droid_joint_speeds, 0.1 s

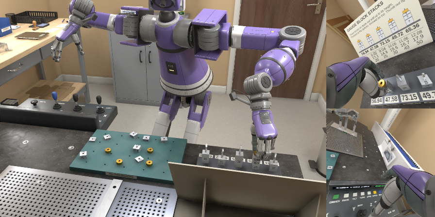R joints 125 96 -69 143 81 -92 61, 350 -332 272, 0 0 -100, 95 -30 0, 96, tips 15 -12 123, 21 106 124, 4 106 125, -13 107 122. L joints 100 103 -91 117 51 -56 67, 389 510 90, 0 0 -100, -80 -60 1, 27, tips 15 -26 124, 24 -68 126, 6 -68 125, -10 -40 66. Torso joints 439. Camera 1225 640 695, -76 -44 -48, -50 87 -1

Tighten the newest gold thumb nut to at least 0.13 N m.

[0.00, -0.01, 0.00, 0.01, 0.00, -0.01, 0.01, 0.00, 0.000, 0.000, 0.000, 0.000, 0.000, 0.000, 0.000, 0.000, 0.000, 0.000, 0.000, 0.000, -0.02, -0.59, 0.15, -0.10, -0.04, -1.56, 1.79, 0.72, 0.000, 0.000, 0.000, 0.000, 0.000, 0.000, 0.000, 0.000, 0.000, 0.000, 0.000, 0.000, 0.000]
